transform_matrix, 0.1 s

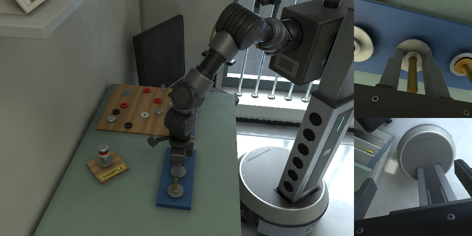R 312 55 1075, 0 0 -100, 0 -100 0, 110. L -71 765 828, 0 0 -100, 77 -63 0, 28. Base. Camera -642 1152 1616, 64 -42 -64, -53 -85 2
right matrix: 1.000 0.001 0.000 0.312 0.001 -1.000 0.000 0.055 0.000 0.000 -1.000 1.075; gripper: 0.110
left matrix: 0.632 0.775 0.001 -0.071 0.775 -0.632 0.002 0.765 0.002 0.000 -1.000 0.828; gripper: 0.028
base: 0.000 0.000 0.000

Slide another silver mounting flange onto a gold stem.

left gripper: 0.033
